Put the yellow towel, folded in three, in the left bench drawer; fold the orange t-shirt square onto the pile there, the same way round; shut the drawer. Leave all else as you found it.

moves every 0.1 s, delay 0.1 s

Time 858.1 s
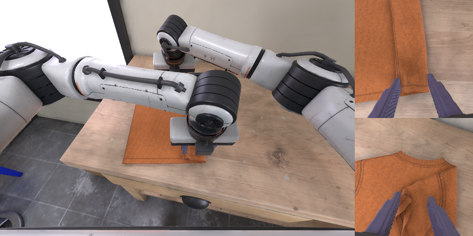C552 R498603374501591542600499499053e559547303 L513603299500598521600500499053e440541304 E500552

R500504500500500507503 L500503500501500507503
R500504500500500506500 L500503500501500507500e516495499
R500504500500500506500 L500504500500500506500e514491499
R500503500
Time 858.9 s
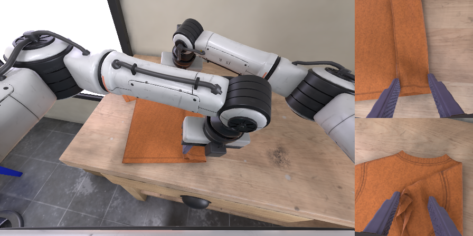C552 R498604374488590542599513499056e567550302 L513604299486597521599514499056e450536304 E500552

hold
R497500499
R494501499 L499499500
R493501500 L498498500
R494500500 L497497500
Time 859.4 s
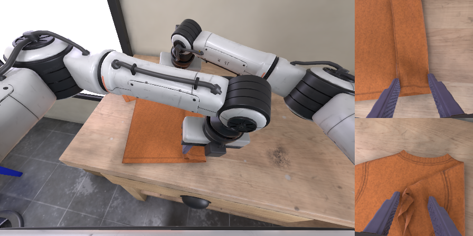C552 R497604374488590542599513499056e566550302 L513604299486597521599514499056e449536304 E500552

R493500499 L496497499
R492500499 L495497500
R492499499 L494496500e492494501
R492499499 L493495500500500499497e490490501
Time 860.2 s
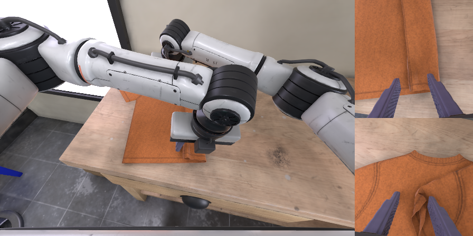C552 R490603374488590542599513499056e559549302 L507599299488597522599512499053e443531304 E500552

R489499499 L481489502501500499500
R488501499 L480490504501500499497
R488500500 L479490506501500499500
R489500500 L478490506501500498500
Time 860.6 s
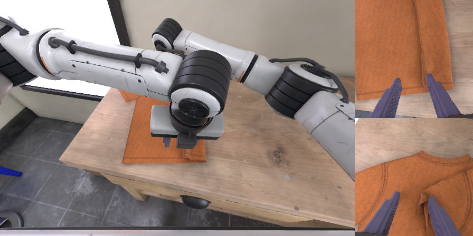C552 R485603373488590542599513499056e555549302 L499595301491597524600510499050e432529304 E500552

R492500499 L477491508502500498500
R495499497500500500497 L477492510502500498497
R498495496500500499500 L476492511501500498500
R499491495500499498500 L474493512501500498500
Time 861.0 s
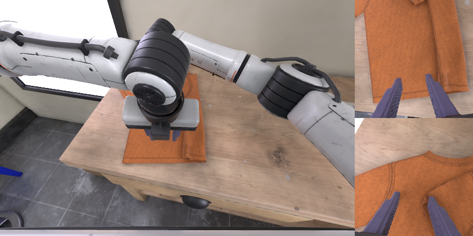C552 R482603373488590542599513499056e552548302 L489591304494596526600506499047e419528301 E500552

R499487494500499498500 L473494513502500499500
R499484494500500498500 L473494514502500499500
R500481494500501498500 L474494514502500498500
R500479493500500497497 L474494514502500498497
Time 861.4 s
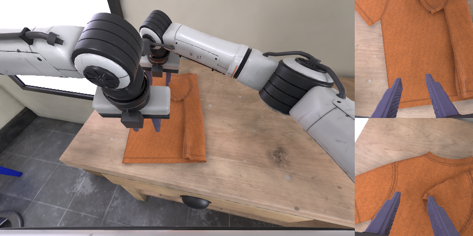C552 R481598370491590542599511500053e551545302 L477588310497596529600503499047e404528296 E500552

R500479492 L474495514
R501481493500500498500 L477496513501500499500
R502488496 L487498508
R500496499
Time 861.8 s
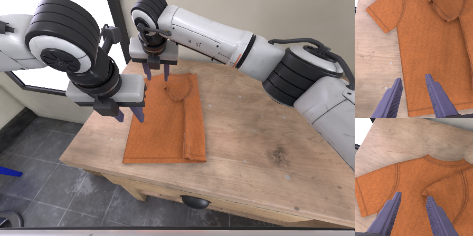C552 R482589367494590543600507500050e551540303 L466585316500595531600500499044e392529288 E500552

hold
L500500500
hold
hold
hold
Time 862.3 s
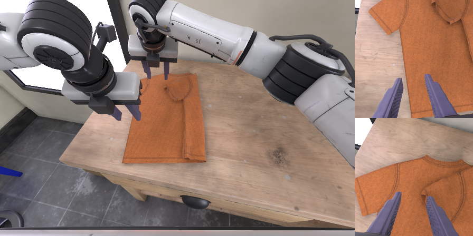C552 R482587367494590542600507500050e551540303 L465585317500595531600500499044e391529287 E500552

R507499494499500500500 L494499502
R514497489499500499500 L487498504501500500500
R517496487499500499500 L484498506
R517497485498500499497 L484499506
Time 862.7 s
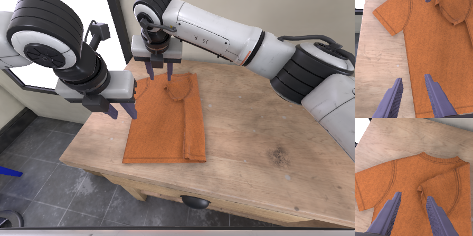C552 R485587364495591542600506500050e554540303 L461585318500595532600500499044e388530286 E500552

R518497484498500498500 L484499507501500500500
R518497483 L483499508
R517496481498500499500 L483499509
R516497480497500498495 L483499510501500500500
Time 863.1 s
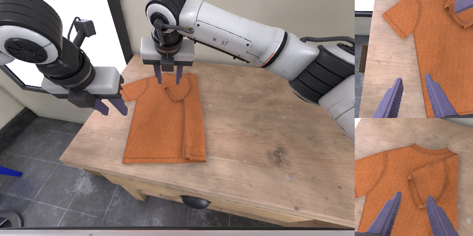C552 R493585356496591540600504500047e563540303 L454584322500595533600500499044e383531280 E500552

R514498481 L484499510
R512498480498500498500 L484499511501499500500
R510499479497500498500 L485499512502499500500
R506499479498500498500 L486500512
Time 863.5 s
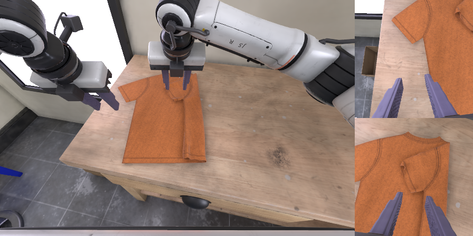C552 R499584347498593538600502500045e570540303 L447584326500594534600500500044e379532276 E500552

R502500478498500498500e502492500 L488500512501500500500e496498494
R498501477497500499500e502490500 L489500512501500500500
R496501475497500500500e500486501 L491500513502500500500
R495502472497500500500e499488499 L493501515
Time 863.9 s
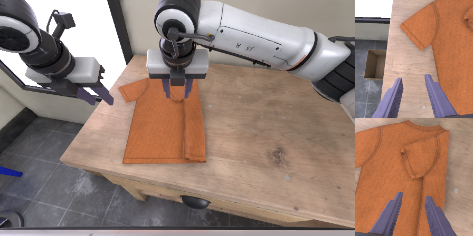C552 R499585337500594535600500500045e572539302 L442584332500593536600500500044e376532272 E500552

R494502470496500500500e498490500 L495502520501500500500
R493502469496500500500e497487500 L497502524502500500500
R493503468497500499500e493492501 L498503527
R493503468497500500500e493490500 L498504530502500500500
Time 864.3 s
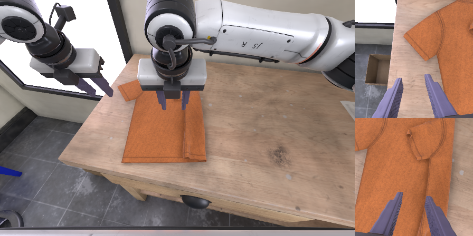C552 R497584324500595531600500500045e571532302 L440584341500593537600500500044e377532274 E500552

R493506470496500500500e494488500 L500507532e511503513
R493505472496500500500e492495501 L501508533502500500500
R493504475497500500500e491498501 L502506533
R494506478497500500500 L502508531502500500500
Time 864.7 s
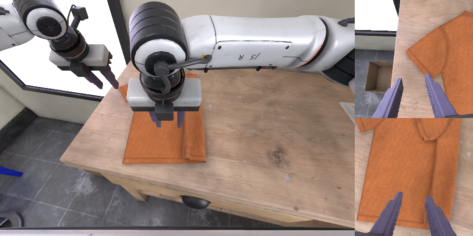C552 R493588311500596526600500500045e568530303 L440588355500592539600500499044e382534280 E500552

R491506483497500500500 L503508528502500500500
R487506486 L503507525503500500500
R482508488499500500500 L503508520
R478509490 L503508515
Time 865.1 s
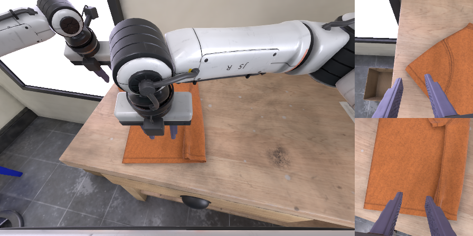C552 R489590303500597524600500500045e563530303 L441591367500591541600500500044e388535285 E500552

R475510492499500500500 L503508511501500500500
R473511494 L504508508
R473511495499500501500 L504508507
R475511496 L504509507
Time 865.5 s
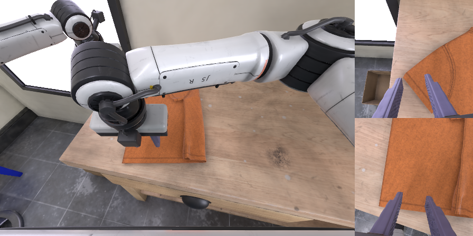C552 R477595300501597522600499500045e551532303 L443595372500591542600500499044e391537288 E500552

R479512497 L504510505
R482511498499500500500 L503509504
R487510499 L502508503
R491510499 L502509503
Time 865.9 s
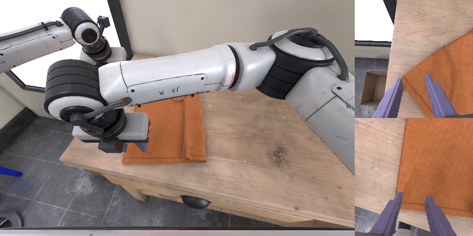C552 R469599299501598521600499499045e542535302 L444599374500591542600500500044e394539290 E500552

R495509499 L502509502
R497508499 L501508501
R498508500 L500507501
R498508500 L500508501
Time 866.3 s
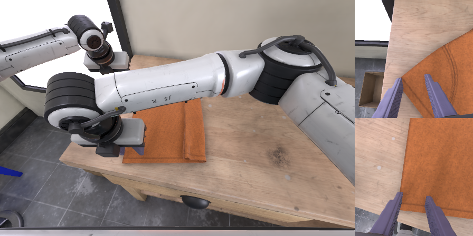C552 R466603299501598521600500499045e539537301 L445603375500591542600500499044e395540290 E500552

R499507500 L500508501
R499507500 L500507501
R499507500 L500506500
R500506500 L500506500
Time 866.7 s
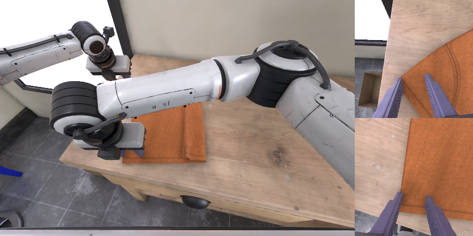C552 R466607299500598521600500499045e539538301 L445606375500591542600500499044e395542290 E500552

R500504500500500500497
R500502500500500500509
hold
hold
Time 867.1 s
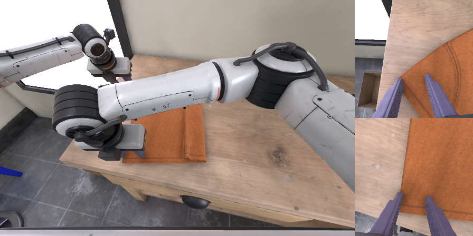C552 R466608299501598521600500499045e539539301 L445607375500591542600500499044e395543291 E500552

L500501500
hold
hold
hold
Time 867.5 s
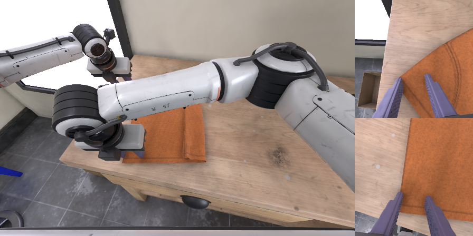C552 R466608299501598521600500499044e539539301 L445607375500591542600500499044e395543291 E500552

hold
R501502500500500500490 L501501500500500500490
R502502500500500500490 L502501500500500500490
R503502500500500500490 L503501500500500500490
L502501501500500500490
R503502501 L502501501
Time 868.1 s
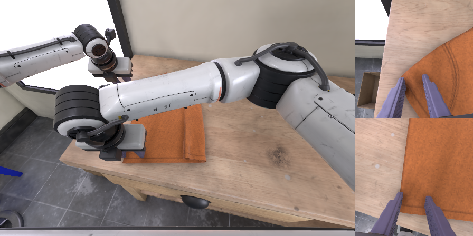C552 R466608299501598521600500499035e539539301 L446607375500591542600500500033e395543291 E500552

R502502500500500500490 L502501500500500500497
R503502500 L502501500
R503502500500500500490 L502501500500500500497
R503502501500500500495 L502501501
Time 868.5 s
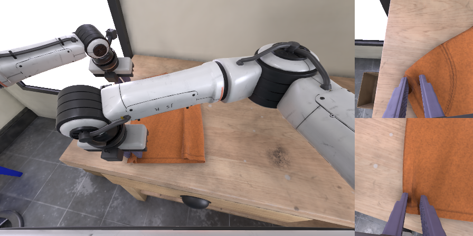C552 R467608299500598521600500499024e540539301 L446607375500590543600500500023e396543291 E500552

R503502501499500500492 L502501501500500500496
R503502500 L502501500
R502502500500500500497 L502501500500500500496
R503502500
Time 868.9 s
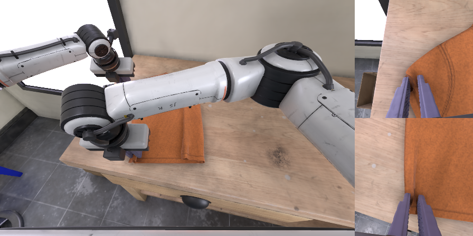C552 R468608299500598520600500499012e541539301 L447607375500590543600500500012e396543291 E500552

R503502500500500500497 L501501501500500500497
R503502501 L502501501
R503502501500500500497 L502501500500500500497
R503502500 L502501500
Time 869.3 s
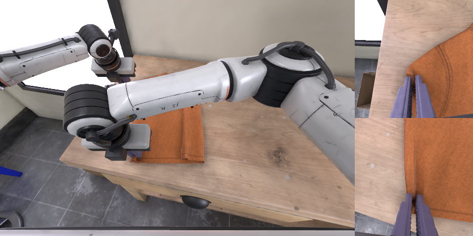C552 R469608299500598521600500499004e542539302 L448607375500590543600500500003e397543292 E500552

R503502500 L502501500
R503502500 L502501501
R503502500 L502501501
R503502500 L502501500
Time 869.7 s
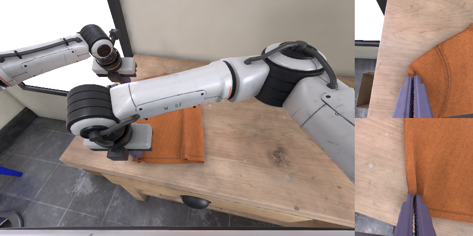C552 R470608299499598521600501500004e543539302 L449607375500590543600500500003e397543292 E500552

R503502500 L502501500
R503502500
hold
hold
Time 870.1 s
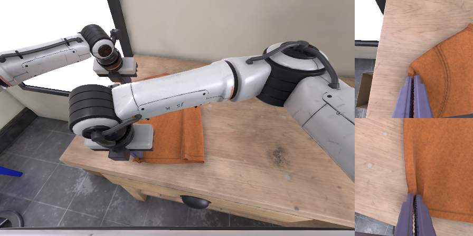C552 R470608299499598521600501500004e544539302 L449607375500590543600500500003e398543292 E500552

hold
R501500500 L502496500
R501498500 L502491500
R501497500500500501500 L503488501500500501500
R501496500 L504487501
R501495501500500501500 L506486501500500501500
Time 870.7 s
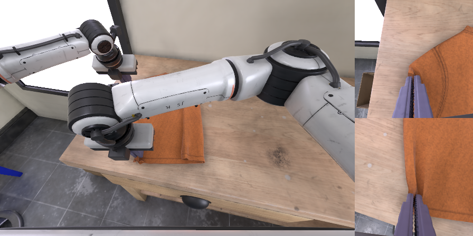C552 R470607298499598521600501500004e544539302 L450604375499590543600501499003e398541293 E500552

R501494501500500501500 L506486500500500502500e507489505
R501494500500500502500 L507486500
R502495500 L509486500500500501500
R502495500500500501500 L510485500500500502500
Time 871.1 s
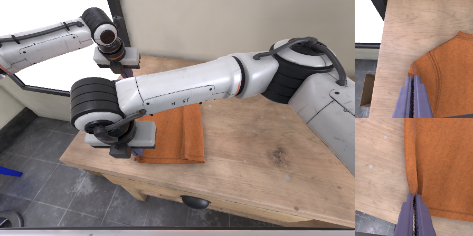C552 R471605299497598521600503499004e546538302 L453598375497590543600503499003e401538294 E500552

R502495500500500502500 L511485500
R503495501500500502500 L514484500500500502500
R503494501500500502500 L516484500500500503500
R504494500500500503500 L519483500500500503500
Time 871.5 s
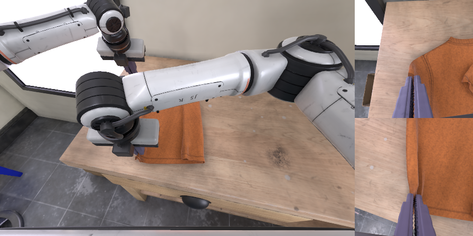C552 R472602299495598521600506499004e549537303 L458591375495590543600506499003e405534297 E500552

R506494500500500503500 L522481500500500503500
R507494500500500503500 L525482500500500503500
R507495500500500503500 L527484500500500503500
R507496500500500503500 L526489500500500503500
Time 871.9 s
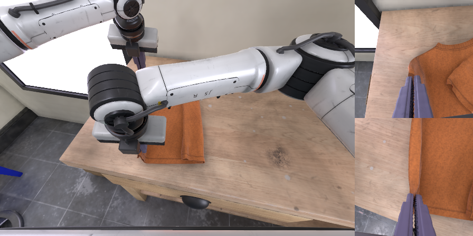C552 R474600299490597521599510499004e554537303 L468583375491590543599510499003e415530300 E500552

R507497500499500503500 L525493500500500503500
R507499501499500503500 L524498500500500503500
R507501500500500503500 L524503500500500503500
R507501499500500503500 L524507500501500504500
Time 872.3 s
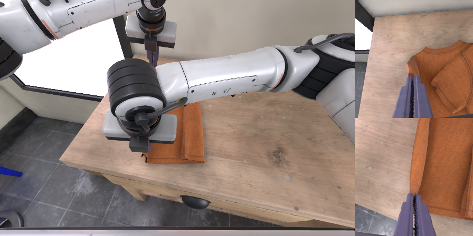C552 R478598299486597520599515499004e560537304 L479580375487590542599515499003e427527303 E500552

R507501500500500503500 L524510500501500504500
R507502500500500504500 L522512500500500503500
R506503500500500504500 L520513500500500503500e526501500
R506502500500500503500 L518512500500500503500
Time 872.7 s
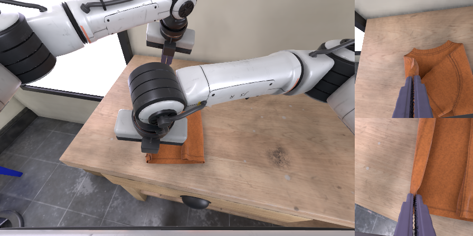C552 R480599299481596521598519499004e567539303 L488583375482589543598520500003e440529304 E500552

R505502500500500503500 L516511500501500503500
R504503500500500503500 L514513500501500503500
R505503500500500502500 L513513501500500502500
R505503500500500502500 L512512500500500502500
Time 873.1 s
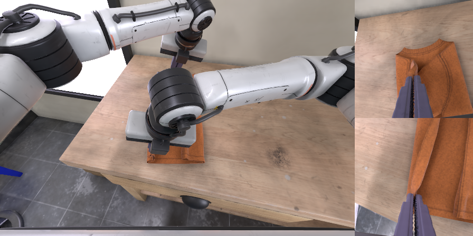C552 R483600299476595521597525499004e572541302 L497589375477588543597525500003e450530303 E500552

R504504500500500502500 L510513500500501502500
R503504500500500502500 L509513500500501502500
R503504500 L507513500500500502500
R503504500500500501500 L507513500
